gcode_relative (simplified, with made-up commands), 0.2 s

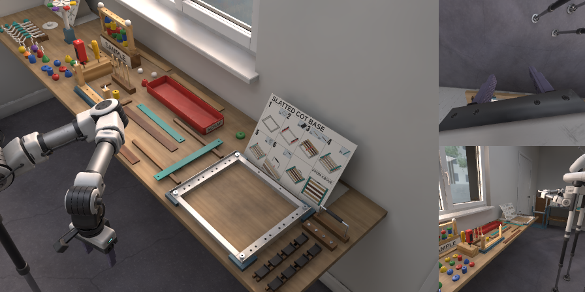R 485 -311 313, 0 0 -100, -66 75 0, 70. Base. Camera 569 -1025 1310, 24 69 -68, 94 -33 0

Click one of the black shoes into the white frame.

G91 G1 X38.3 Y35.0 Z-14.8 A-0.1 B0.1 C12.3 S56.3
